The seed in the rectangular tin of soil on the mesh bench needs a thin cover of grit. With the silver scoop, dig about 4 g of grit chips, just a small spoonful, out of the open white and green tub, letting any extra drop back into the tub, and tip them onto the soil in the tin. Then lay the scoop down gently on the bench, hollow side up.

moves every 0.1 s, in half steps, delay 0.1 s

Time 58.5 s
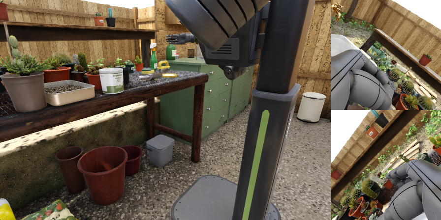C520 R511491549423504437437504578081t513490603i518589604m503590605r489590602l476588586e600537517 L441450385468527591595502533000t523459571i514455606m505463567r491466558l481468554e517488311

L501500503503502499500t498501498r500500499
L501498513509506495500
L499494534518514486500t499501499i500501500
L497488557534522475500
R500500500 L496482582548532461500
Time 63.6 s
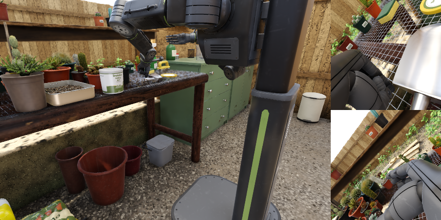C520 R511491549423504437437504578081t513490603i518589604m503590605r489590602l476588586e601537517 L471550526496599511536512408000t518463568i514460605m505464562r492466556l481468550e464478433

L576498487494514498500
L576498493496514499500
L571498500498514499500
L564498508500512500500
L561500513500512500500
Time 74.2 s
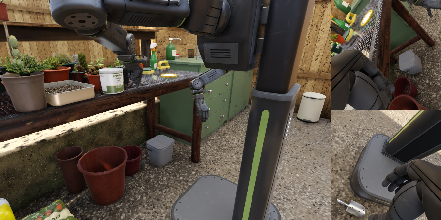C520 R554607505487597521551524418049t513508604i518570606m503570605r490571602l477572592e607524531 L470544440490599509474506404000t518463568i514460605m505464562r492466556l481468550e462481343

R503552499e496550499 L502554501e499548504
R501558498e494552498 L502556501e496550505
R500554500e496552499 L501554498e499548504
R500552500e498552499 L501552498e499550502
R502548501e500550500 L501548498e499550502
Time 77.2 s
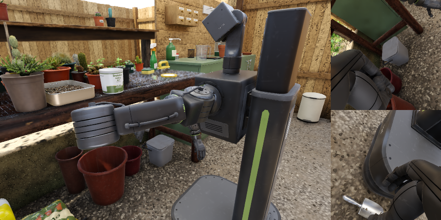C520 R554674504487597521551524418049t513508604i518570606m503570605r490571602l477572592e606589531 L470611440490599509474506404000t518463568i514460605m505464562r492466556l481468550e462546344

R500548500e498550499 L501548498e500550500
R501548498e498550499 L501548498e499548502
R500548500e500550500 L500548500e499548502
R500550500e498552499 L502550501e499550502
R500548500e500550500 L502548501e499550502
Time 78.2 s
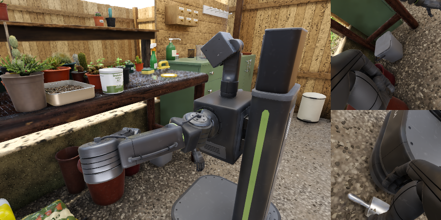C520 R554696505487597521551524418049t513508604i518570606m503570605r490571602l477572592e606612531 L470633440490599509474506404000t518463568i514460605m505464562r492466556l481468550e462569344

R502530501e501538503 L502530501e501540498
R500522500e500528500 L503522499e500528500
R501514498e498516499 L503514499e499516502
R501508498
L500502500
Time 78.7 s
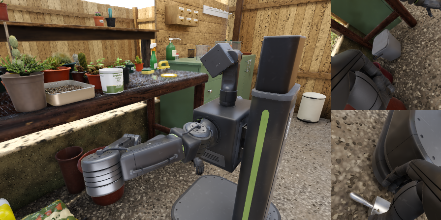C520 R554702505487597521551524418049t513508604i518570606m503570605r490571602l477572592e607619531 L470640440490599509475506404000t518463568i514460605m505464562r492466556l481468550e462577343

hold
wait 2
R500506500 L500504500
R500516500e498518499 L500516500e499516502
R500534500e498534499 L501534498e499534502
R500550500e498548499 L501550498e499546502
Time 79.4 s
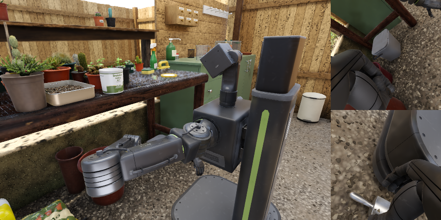C520 R554703505487597521551524418049t513508604i518570606m503570605r490571602l477572592e607620531 L470640440490599509474506404000t518463568i514460605m505464562r492466556l481468550e462578344

R500556500e496554499 L503556499e499550504
R500556500e498554499 L502556501e499552504
R502554501e498554499 L500554500e499552502
R502552501e500552500 L500550500e499552502
R500552500e500552500 L500550500e499552502
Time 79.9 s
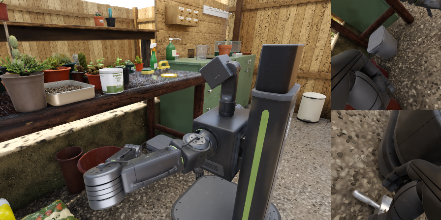C520 R554715504487597521551524418049t513508604i518570606m503570605r490571602l477572592e606632531 L470652440490599509474506404000t518463568i514460605m505464562r492466556l481468550e462589344

R500550500e498552499 L502550501e499552502
R500546500e500550500 L501548498e500550500
R500536500e503544503 L501538498e501548496
R500522500e503530503 Le501532496
R500508500
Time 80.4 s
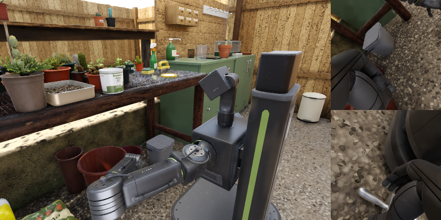C520 R554727505487597521551524418049t513508604i518570606m503570605r490571602l477572592e607643531 L470664440490599509474506404000t518463568i514460605m505464562r492466556l481468550e462600344

hold
hold
hold
R501512496495500496500
R502524494488500493500e479508498
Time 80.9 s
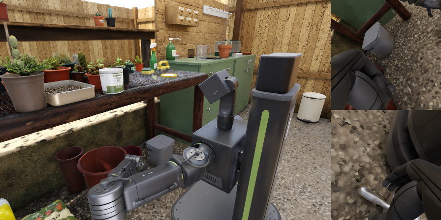C520 R554728505487597521551524418049t513508604i518570606m503570605r490571602l477572592e607645531 L470665440490599509474506404000t518463568i514460605m505464562r492466556l481468550e462602343

R503540493481500488500e467512498
R503550493477500487500e460520493
R504556491477500487500
R504558491479500488500
R504554491484500492500e462528481
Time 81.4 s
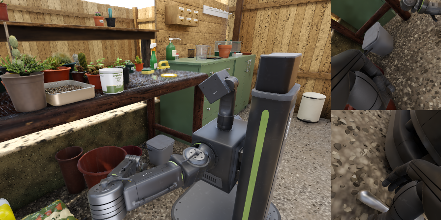C520 R555738502497600505553506415049t513508604i518570606m503570605r490571602l477572592e600648530 L470665440490599509474506404000t518463568i514460605m505464562r492466556l481468550e462602343

R502548494491500494500e465518486
R501540498e472514489
R500536500e481516488
R503534499500500500500e486518486
R503532499e488516487
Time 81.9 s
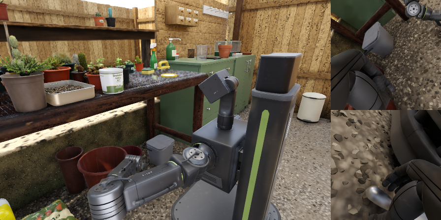C520 R556748501501600500553500415049t513508604i518570606m503570605r490571602l477572592e593654526 L470665440490599509474506404000t518463568i514460605m505464562r492466556l481468550e462602343

R503520499
hold
R500502500
hold
R500500500
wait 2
Rt500514500i500488500m500487500r500488500l499491501
Rt500518500i501490501m499489502r500486500
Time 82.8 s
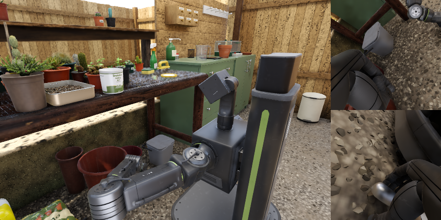C520 R556752501500600500553500415049t513508604i518570606m503570605r490571602l477572592e591656524 L470665440490599509474506404000t518463568i514460605m505464562r492466556l481468550e462602343

Ri501481496m500482494r500486500l499492500
Ri500482495m501483493l500494499
Ri499482494m501483492l501495499
Ri498484492m501485490
Rt500502500i499487492m501486489
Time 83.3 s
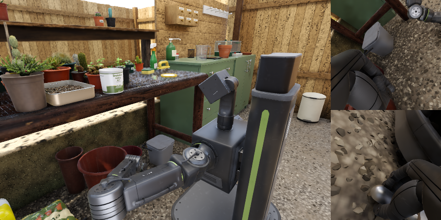C520 R556752501500600500553500415009t513525605i518547602m504548600r490555602l476561592e591656524 L470665440490599509474506404000t518463568i514460605m505464562r492466556l481468550e462602343

Rt500504499i500489492m501487488
Ri500494493m500489487
Rt500501500m498490487
Ri500496494m497492487
Ri500497495m499498496
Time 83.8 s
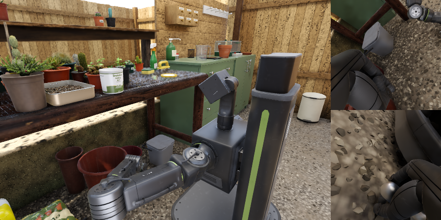C520 R556752501500600500553500415000t513525605i517531591m504527582r490555602l477559592e591656524 L470665440490599509474506404000t518463568i514460605m505464562r492466556l481468550e462602343

Rm502505505
Rm502509512
Rm501511513
Rm500505506
R497498501i499497497m500501499
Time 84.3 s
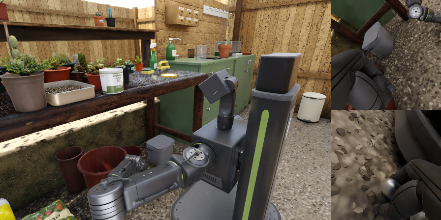C520 R556752501500600500553500415000t513524605i517530588m505532588r490555602l477559592e591656524 L470665440490599509474506404000t518463568i514460605m505464562r492466556l481468550e462602343

Rm500497495
Ri500498498m500496495
R500500500m499493493
Rm498492492
hold
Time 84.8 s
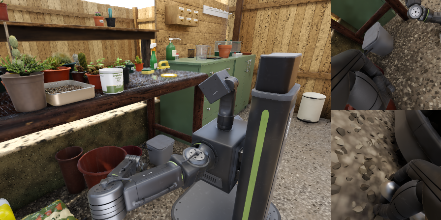C520 R556752501500600500553500415000t512524605i517529588m505530584r489555602l477559592e591656524 L470665440490599509474506404000t518463568i514460605m505464562r492466556l481468550e462602343

Rm499497497
Rt500500499i500497494m501502498r500493500l500492500
Rm503506500r501483492l502484496
Rm502508501r501483492l503485496
Rm501508503r502484491l505486494
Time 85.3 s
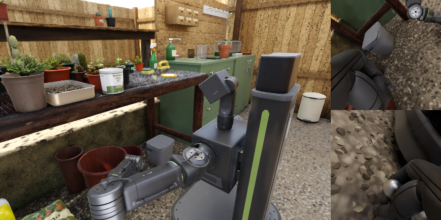C520 R556752501500600500553500415000t512523605i517528584m504528578r490547601l477550591e591656524 L470665440490599509474506404000t518463568i514460605m505464562r492466556l481468550e462602343

Rm500505504r502488490l505488493
Rm500500504r501491491l505488492
Rm499495501r501495493l505489490
Rt501502500m499494498r500498494l505490490
Rt501504500r500499495l506492489
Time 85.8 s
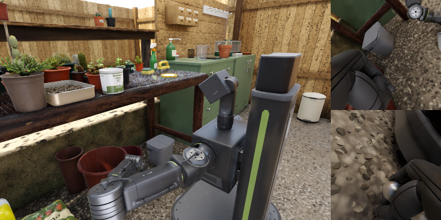C520 R556752501500600500553500415000t512523604i517528583m505534584r492528587l483533582e591656524 L470665440490599509474506404000t518463568i514460605m505464562r492466556l481468550e462602343

Rt501505500m500498498r500499495l503497493
Rt501506500r500499494l500502498
Rt501504500r500500494l499503500
Rt500500499r500500494l499502500
Rt499499499
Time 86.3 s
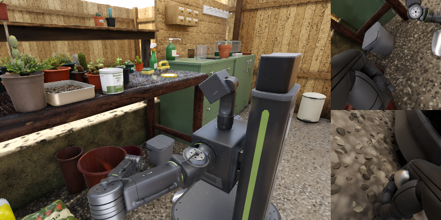C520 R556752501500600500553500415000t513526605i517528584m505529581r492526578l486526571e591656524 L470665440490599509474506404000t518463568i514460605m505464562r492466556l481468550e462602343

Rt499499500
Rt499496501m500500498r500499499l501501499
Rt500492500i499498493m500496489r501495488l502498492
Ri499498493m500495488r501494487l502497491
Ri499498493m500497489r501496488l502498492
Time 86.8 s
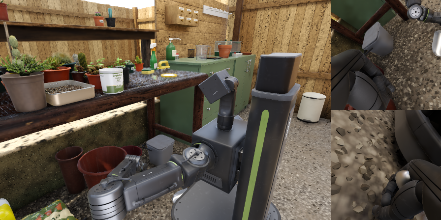C520 R556752501501600500553500415000t513521605i517526580m505528577r492525573l485526568e591656524 L470665440490599509474506404000t518463568i514460605m505464562r492466556l481468550e462602343

Ri500500494m500500492r500500492l502499492
Rt500498499i500500494m500502494r500501494l502500492
Rt502499499i500501495m500502495r499502495l502500493
Rt504500499i500501495m500503495r499503495l501501494
Rt504500499i500502495m500503495r499503496l501502496
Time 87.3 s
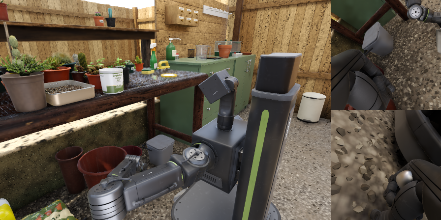C520 R556752501501600500553500415000t513516604i516525569m505526563r493523559l485523555e591656524 L470665440490599509474506404000t518463568i514460605m505464562r492466556l481468550e462602343

Rt504500499i500502495m500503495r499503496l500503498
Rt504499499i500502495m500504496r499503496l500504499
Rt504499499i501502495m500504496r499503496l499505500
hold
Rt500500499i501503496m499504496r499503495l500502495
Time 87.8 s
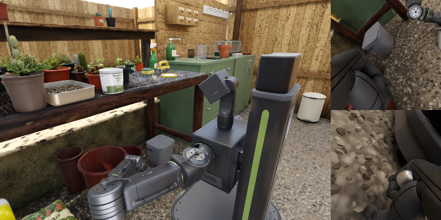C520 R556752501501600500553500415002t520515602i516528561m505531556r492528554l483528552e591656524 L470665440490599509474506404000t518463568i514460605m505464562r492466556l481468550e462602343

Rt498499500i500502498r499503496l500502494
Rt492502503i500503497m500503495r499503495l500501493
Ri500503497m500503495r500503495l500502493
Rt495502502i500503497m501503494r500504496
Ri501503497l501503495
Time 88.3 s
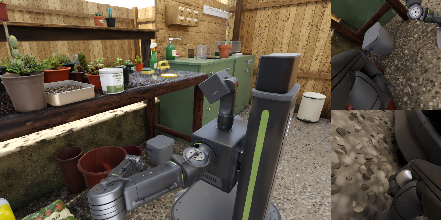C520 R556752501501600500553500415005t514516604i517533556m504534554r492529550l482529546e591656524 L470665440490599509474506404000t518463568i514460605m505464562r492466556l481468550e462602343

Ri501504497m502503495r500505498l501504497
Rr500505499l500505499
hold
hold
hold
